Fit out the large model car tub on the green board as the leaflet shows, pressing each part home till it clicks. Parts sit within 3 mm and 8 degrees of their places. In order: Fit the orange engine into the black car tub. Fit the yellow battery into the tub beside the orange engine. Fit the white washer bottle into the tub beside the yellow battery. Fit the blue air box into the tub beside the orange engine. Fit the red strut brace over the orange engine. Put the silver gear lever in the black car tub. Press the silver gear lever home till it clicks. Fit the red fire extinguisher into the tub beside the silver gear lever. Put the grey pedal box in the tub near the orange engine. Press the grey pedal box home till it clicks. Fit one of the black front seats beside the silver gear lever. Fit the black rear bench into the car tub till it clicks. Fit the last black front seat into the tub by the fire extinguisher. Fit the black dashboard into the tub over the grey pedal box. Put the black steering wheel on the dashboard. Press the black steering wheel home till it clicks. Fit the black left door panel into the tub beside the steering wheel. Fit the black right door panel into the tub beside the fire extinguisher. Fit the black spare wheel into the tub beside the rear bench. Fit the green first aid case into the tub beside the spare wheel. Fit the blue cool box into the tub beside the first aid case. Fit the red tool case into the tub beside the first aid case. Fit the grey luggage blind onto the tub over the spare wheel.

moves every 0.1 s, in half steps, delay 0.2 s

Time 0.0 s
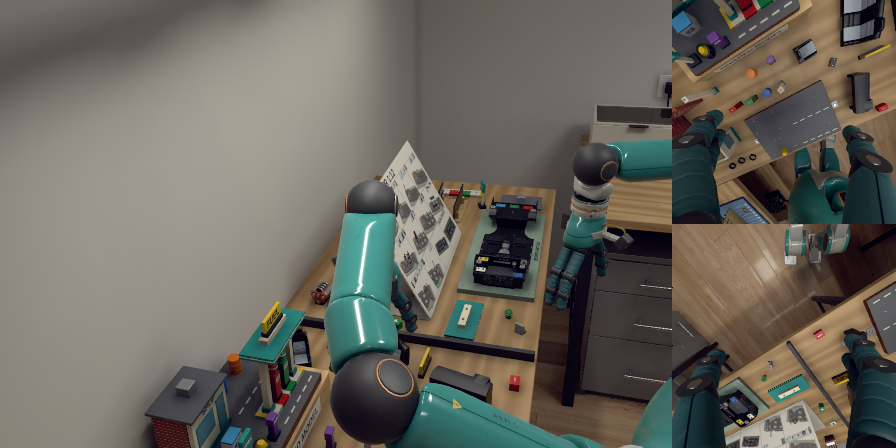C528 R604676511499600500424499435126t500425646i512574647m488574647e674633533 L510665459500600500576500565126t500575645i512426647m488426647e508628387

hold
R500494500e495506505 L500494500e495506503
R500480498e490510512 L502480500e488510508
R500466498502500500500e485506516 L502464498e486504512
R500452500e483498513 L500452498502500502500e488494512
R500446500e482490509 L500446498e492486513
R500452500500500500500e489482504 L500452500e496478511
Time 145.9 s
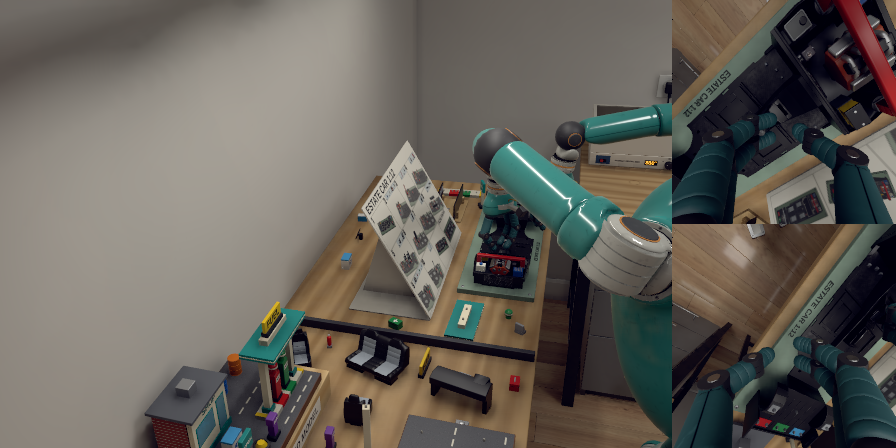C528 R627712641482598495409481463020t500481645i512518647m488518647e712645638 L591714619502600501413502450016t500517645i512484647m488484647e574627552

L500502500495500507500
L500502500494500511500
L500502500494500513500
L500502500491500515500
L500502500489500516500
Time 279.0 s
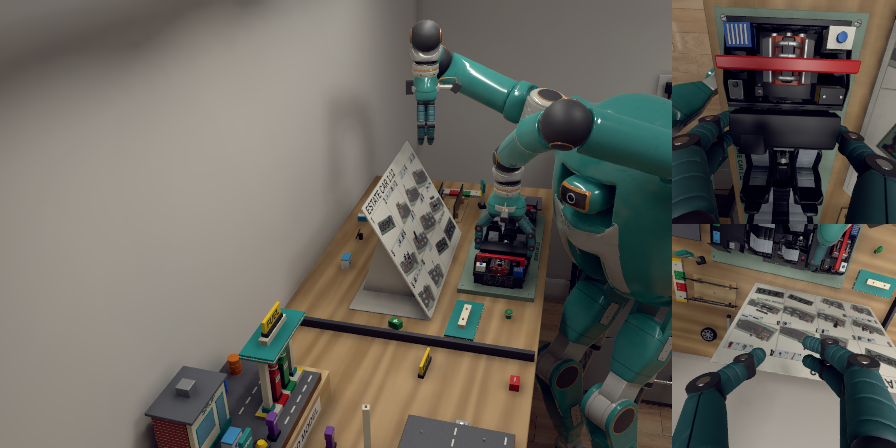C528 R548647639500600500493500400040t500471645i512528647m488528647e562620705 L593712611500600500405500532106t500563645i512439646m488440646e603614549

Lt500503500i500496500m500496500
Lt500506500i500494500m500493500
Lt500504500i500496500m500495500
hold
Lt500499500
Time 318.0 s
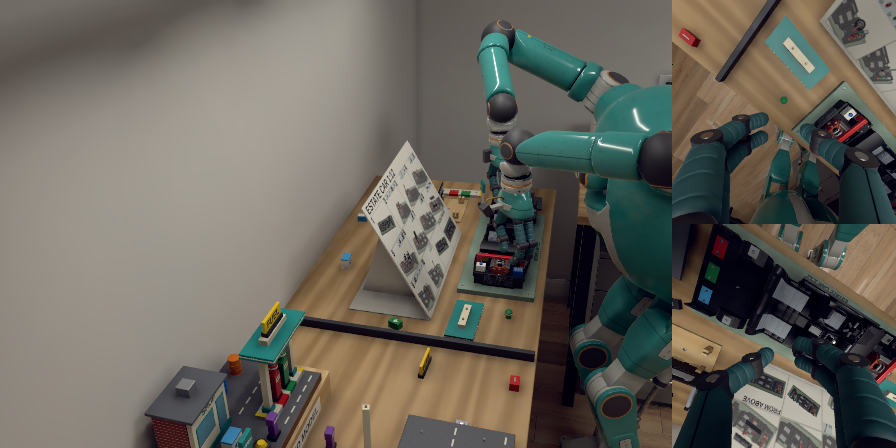C528 R594693648501600499508499400022t500480645i512519646m488519646e608608717 L585686560500600500463500593034t500526645i512475646m488475647e630614503

R452496562501584504500e525494539
R452498564501584506500e525498539
R452496564501582506500e526496537
R454498565499584506500e523498531
R452494562497584506500e523496529
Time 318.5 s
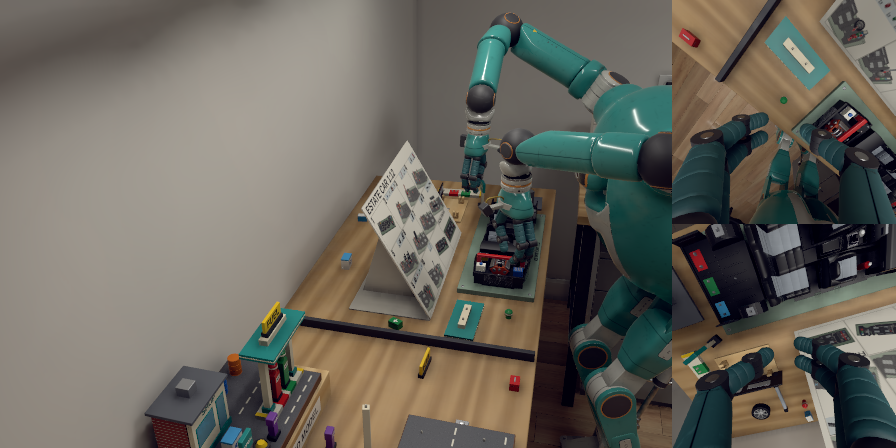C528 R581693666496600501434498425022t500480645i512519646m488519646e615607728 L585687560500600500463500593034t500526645i512475646m488475647e630615502

R454496563497582506500e520502526
R452496564497584506500e518500522
R452498564497584508500
R457514559497578508500
R462534552495568505500
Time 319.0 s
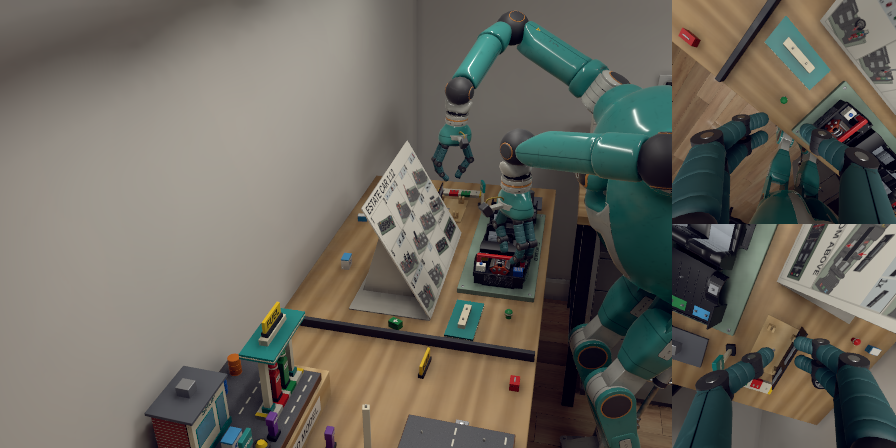C528 R568691684492600502400492494022t500480645i512519646m488519646e621607734 L585686560500600500463500593034t500526645i512475646m488475647e630615502

R475550536497546504500
R487556518499522504500e486518498
R495546503500508502500e487512494
R500530500e489510494
R502516500
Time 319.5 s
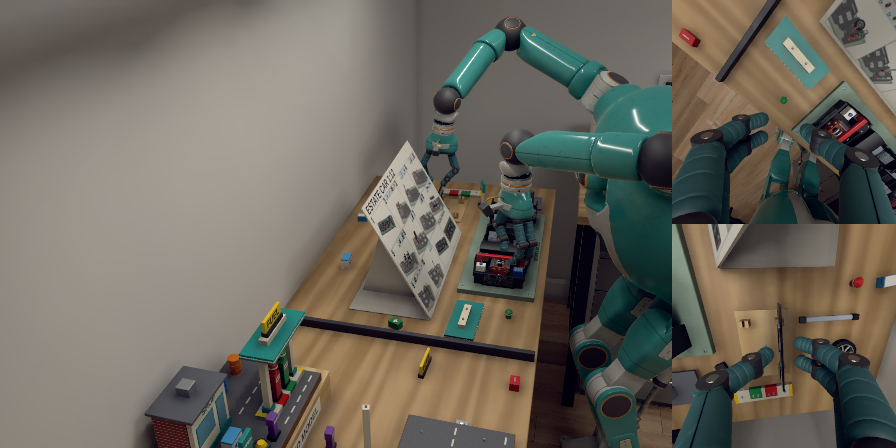C528 R562703692490599503406489531022t500480645i512519646m488519646e618612735 L585686560500600500463500593034t500526645i512475646m488475647e630615502

R500508500
hold
hold
hold
hold
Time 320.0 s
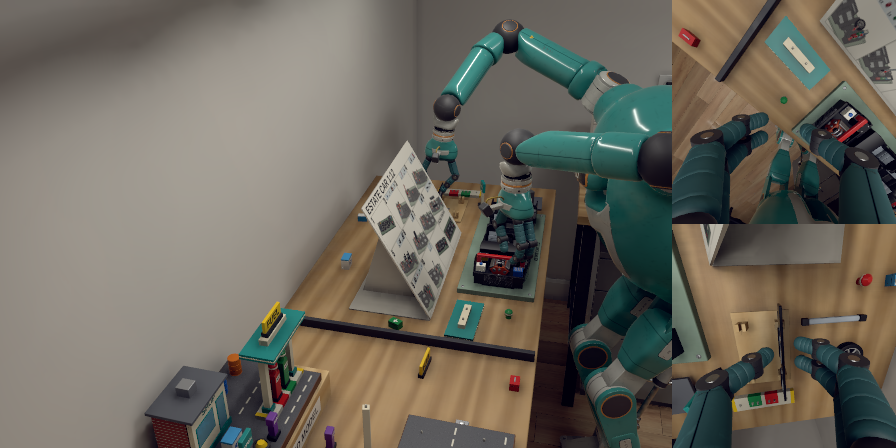C528 R562706692489599503406489531022t500480645i512519646m488519646e618613735 L585686560500600500463500593034t500526645i512475646m488475647e630614503

hold
R502512502
R503524507500498498500
R504530513
R503530515
R504522513
R503514509
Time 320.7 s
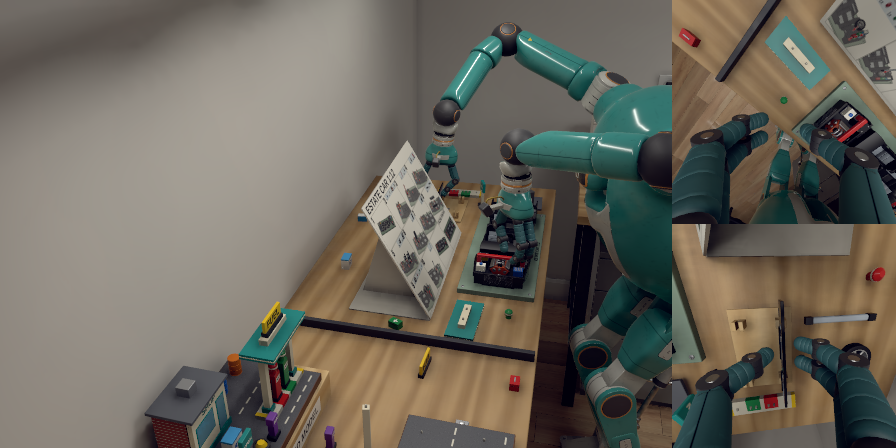C528 R563712695490599503405490530022t500480645i512519646m488519646e617615736 L585686560500600500463500593034t500526645i512475646m488475647e630614503

R501508504
R502506502
hold
hold
Rt500503500i500496500m500496500
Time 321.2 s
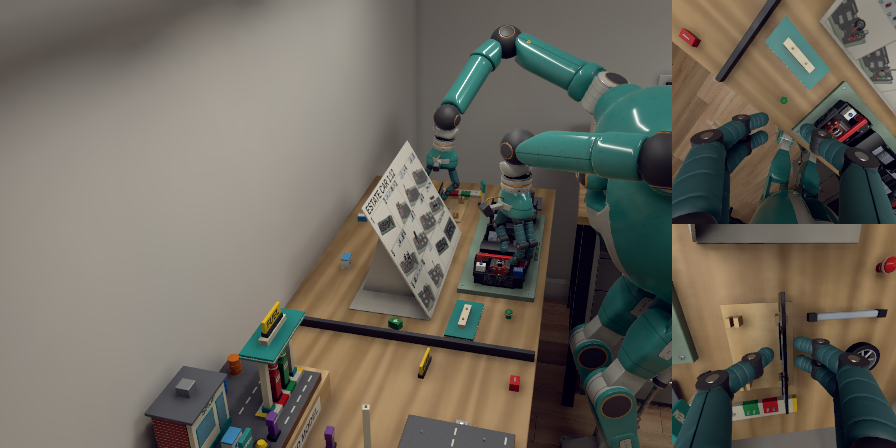C528 R564714696490599503405490530022t500480645i512519646m488519646e617617737 L585686560500600500463500593034t500526645i512475646m488475647e630614502

Rt500504500
Ri500496500m500495500
Rt500504500i500496500m500495500
Rt500504500i500496500m500495500
Rt500504500i500496500m500495500
Rt500504500i500495500m500495500
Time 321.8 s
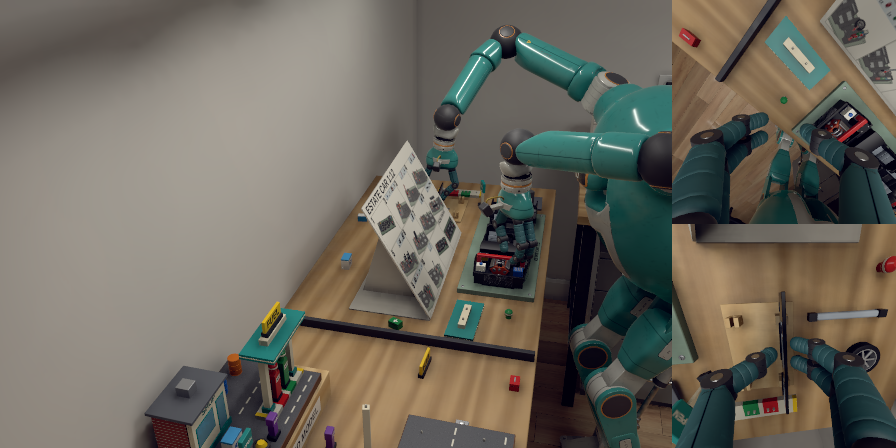C528 R564714696490599503405490530011t500486645i512513646m488513647e617616737 L585686560500600500463500593034t500526645i512475646m488475647e630614503

Rt500504500i500495500m500495500
Rt500504500i500495500m500495500
Rt500504500i500495500m500495500
Rt500503499i500497499m500497499
Rt500513493i500490495m500490495
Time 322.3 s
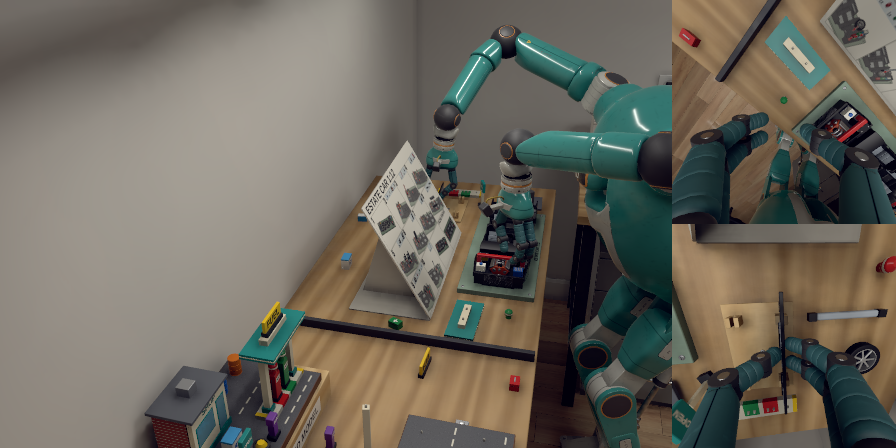C528 R563714696490599503405490530001t500490646i512508647m488507647e617616737 L585686560500600500463500593034t500526645i512475646m488475647e630614503

Rt500522487i500483491m500483490
Rt500524485i500481490m500481489
R500500500t500524486i500481490m500480490
Rm500481490
Rt500523487
hold
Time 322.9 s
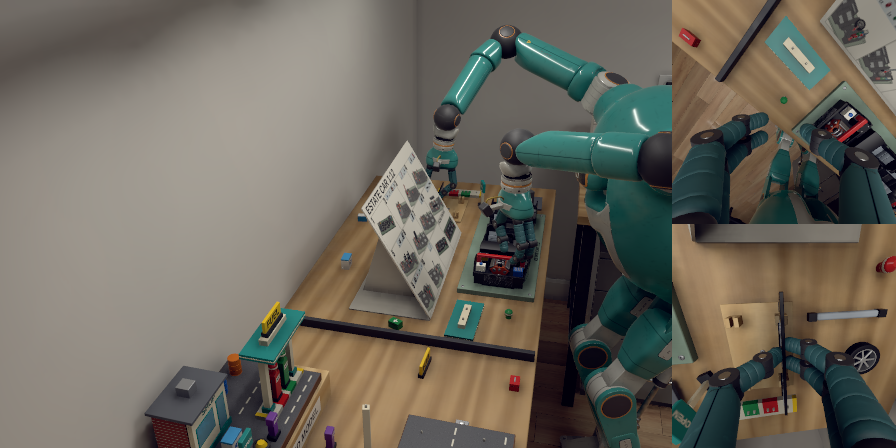C528 R563714696490599503405490530000t500492644i512507646m488506646e617617737 L585686560500600500463500593034t500526645i512475646m488475647e630614503

hold
R500486500
R500470500
R500450500e517476505
R502434498e521472506
R505414495e529464507
R514404488e530464505
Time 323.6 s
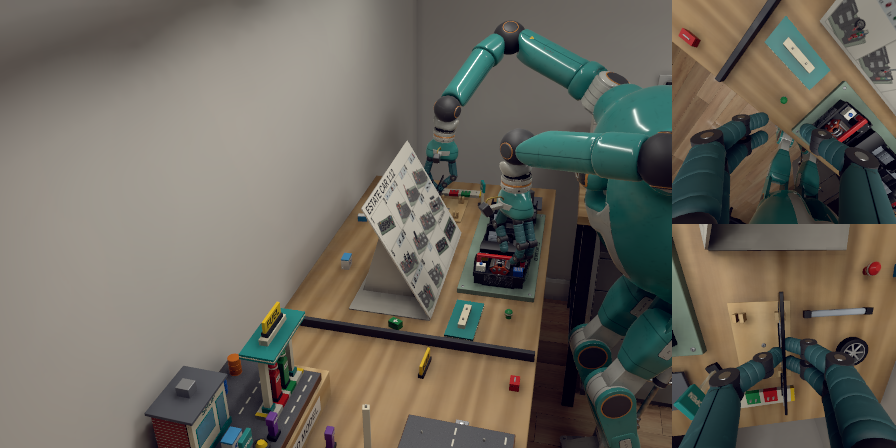C528 R564704696490599503405490530000t500492644i512507646m488506646e620612738 L585686560500600500463500593034t500526645i512475646m488475647e630614503

R535422464e525462498
R554448437e512466488
R551476408498500498500e486470463
R538492391e464474439
R528498381500500498500e453476422
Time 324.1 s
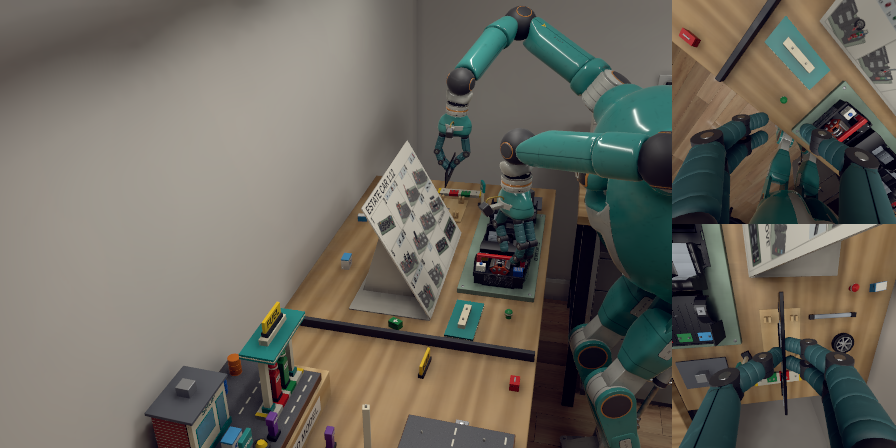C528 R573686682490600502405490530000t500492644i512507646m488506646e624603735 L585686560500600500463500593034t500526645i512475646m488475647e630614502

R524500378e453478412
R520500380e456484407
R517500381498500498500e461490403
R516500381498500498500e465494400
R517510385e469502401
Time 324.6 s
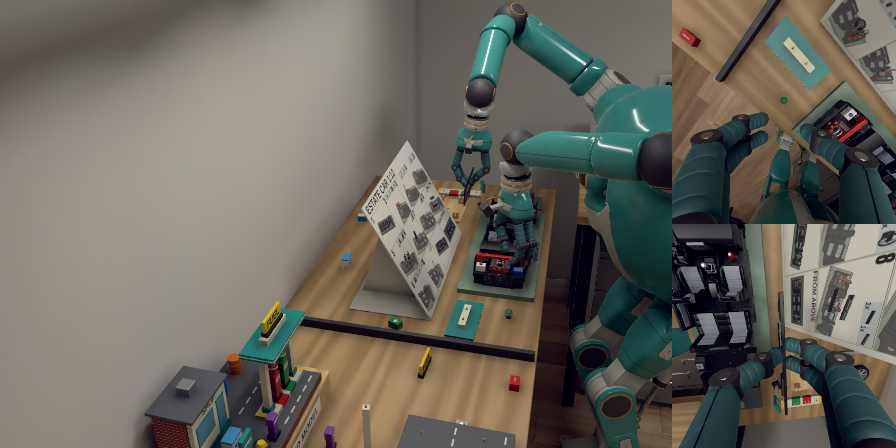C528 R579686649492600502405492530000t500492644i512507646m488506646e612597711 L585686560500600500463500593034t500526645i512475646m488475647e630615502

R513546419e470520421
R506578458e470534450
R501580486498500500500e475536471
R500568498e481530480
R500544502e488522490
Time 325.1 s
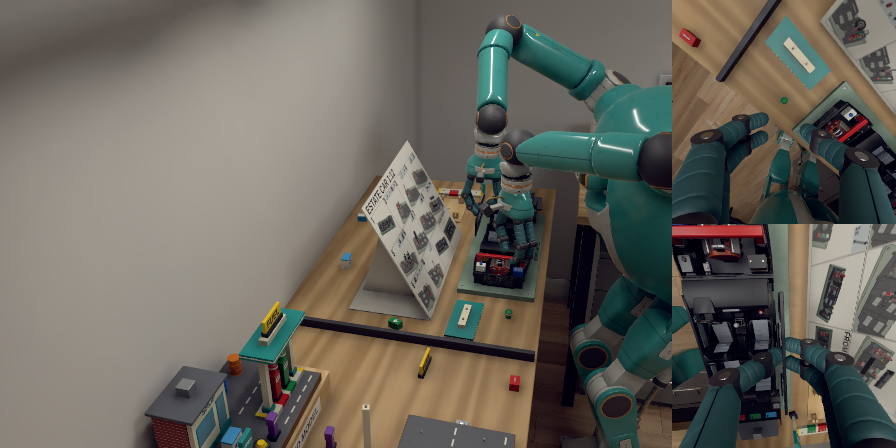C528 R582700631493600502405493530000t500492644i512507646m488506646e603603692 L585686560500600500463500593034t500526645i512475646m488475647e630614502

R502528502e492514497
R502516502
R500508500
hold
hold
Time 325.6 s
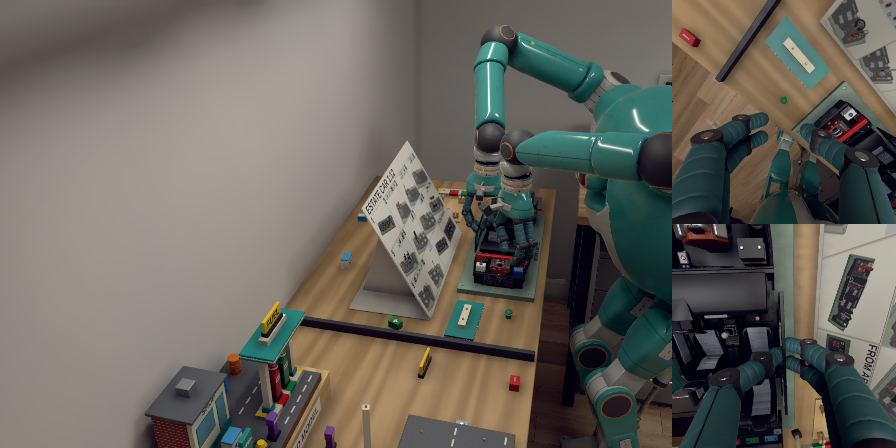C528 R582707631493600502405493530000t500492644i512507646m488506646e601607690 L585686560500600500463500593034t500526645i512475646m488475647e630614502

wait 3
R507512497
R511522496
R509526497
R505520497
R502514498
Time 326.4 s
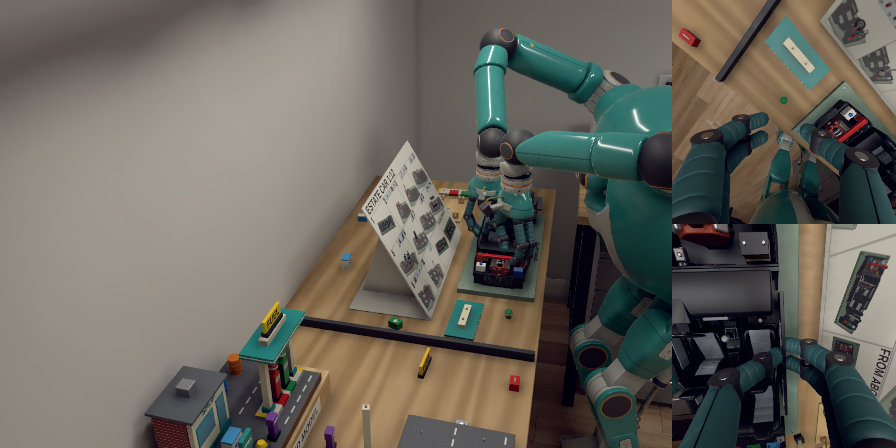C528 R583711630493600502405493530000t500492644i512507646m488506646e600608688 L585686560500600500463500593034t500526645i512475646m488475647e630614502

R500508500
hold
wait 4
R500508502
R500514502
R500518502
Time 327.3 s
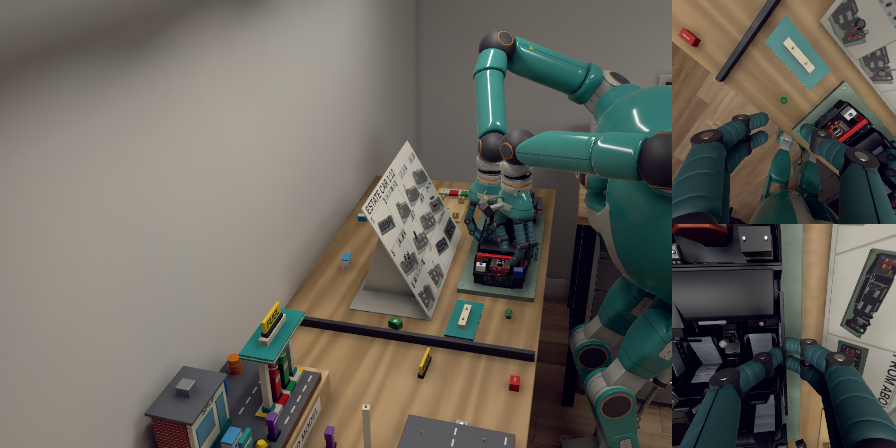C528 R584712630493600502405492530000t500492644i512507646m488506646e600609688 L585686560500600500463500593034t500526645i512475646m488475647e630614502

R500520502
hold
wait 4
R500510502
R500500502
R500498502
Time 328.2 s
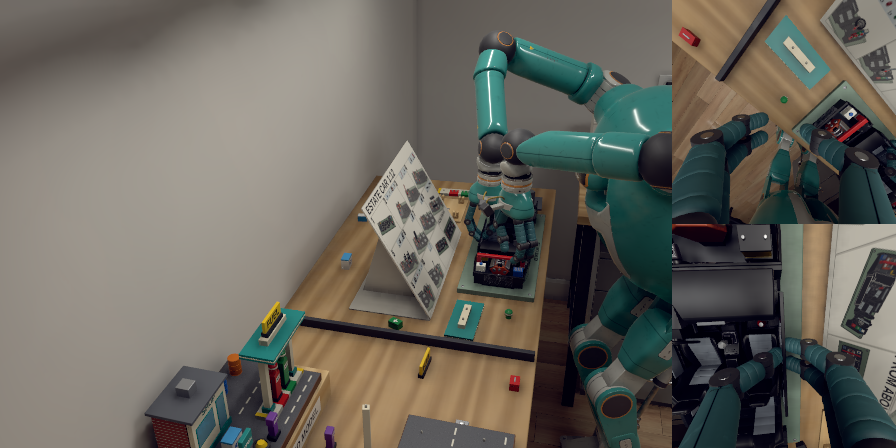C528 R584713630492600501405492530000t500492644i512507646m488506646e600610688 L585686560500600500463500593034t500526645i512475646m488475647e630614503

R500496500
R500494500
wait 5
Rt500518490i500486493m500485493
Rt500506497i500495498m500495498
Rt500499500i500501500m500501500
Rt500498500i500502500m500502500
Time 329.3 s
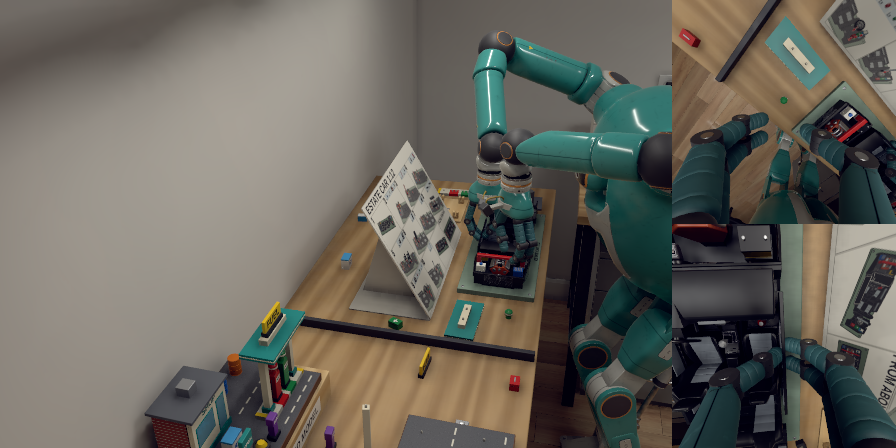C528 R584712630493600502405493530000t500491645i512507646m488507646e600610688 L585686560500600500463500593034t500526645i512475646m488475647e630614502

Rt500497500i500503500m500503500
Rt500497500i500504500m500504500
Rt500491500i500509500m500510500
Rt500493500i500509500
Rt500494500
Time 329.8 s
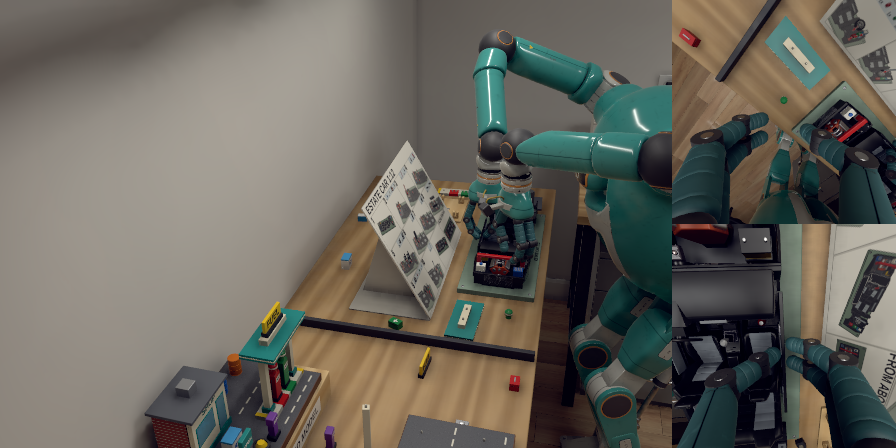C528 R583712630493600502405493530009t500486645i512512646m488512646e600609688 L585686560500600500463500593034t500526645i512475646m488475647e630614502

hold
hold
Rm500501500
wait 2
R500482500
R502462502t500495500i500505500m500505500e512476510
R504440511500498500500t500487500i500513500m500513500e521462520
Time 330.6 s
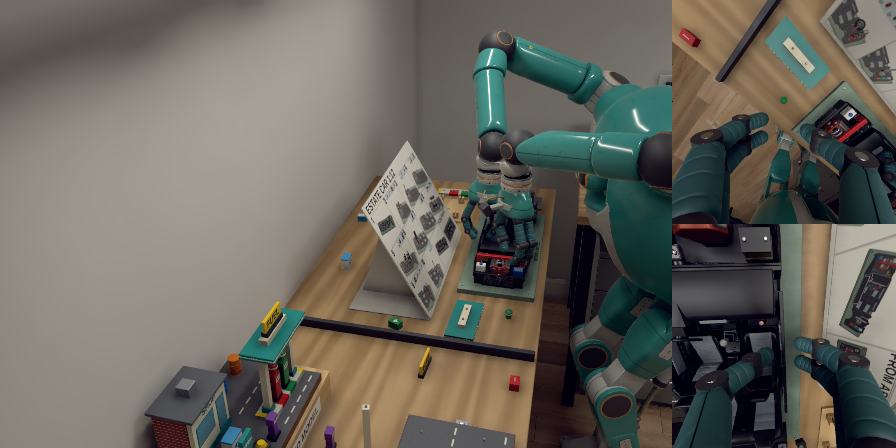C528 R584712630493600502405493530022t500480645i512519646m488519647e600609689 L585686560500600500463500593034t500526645i512475646m488475647e630614502

R508432524500494498500t500479500i500521500m500521500
R520446558500486498500t500479500i500521500m500521500
R534472594500476498500
R538494615501472496500t500493500e539490611
R533508620503470496500e543502611
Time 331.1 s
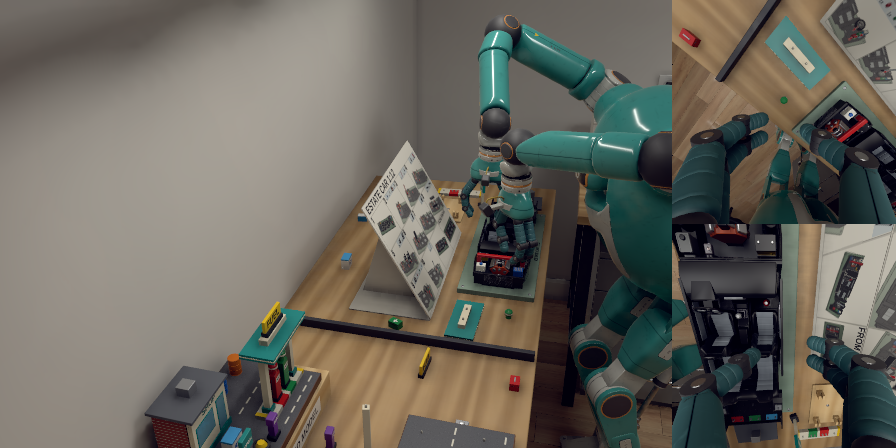C528 R587697639493600501403493523063t500459645i512539647m488539647e608600704 L585686560500600500463500593034t500526645i512475646m488475647e630614503

R510514622503468496500e545518612
R483516619501466496500e546530604
R455518614501464496500e541536587
R434520606503464496500e529538564
R414516592502466498500e513534539
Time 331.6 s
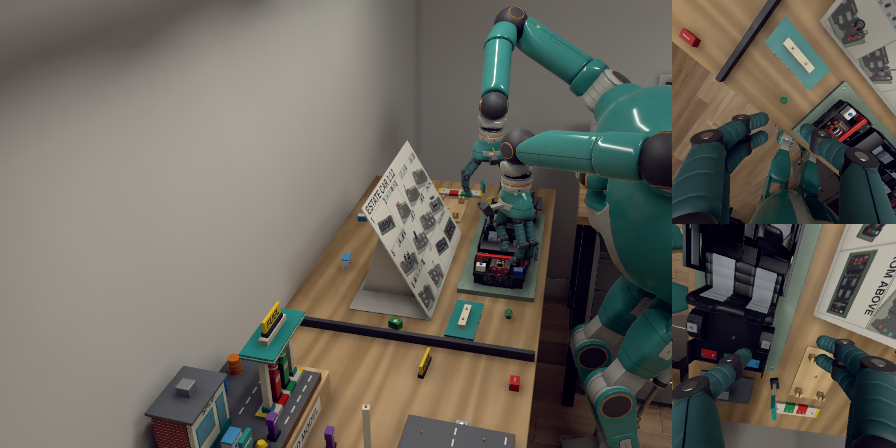C528 R590700672496600500400496493071t500455645i512543646m488544647e620605733 L585686560500600500463500593034t500526645i512475646m488475647e630614502

R406516583502468498500e498532520
R399514577500470498500e487530506
R395514574500470498500
R393514572500470500500
R396514571502470500500
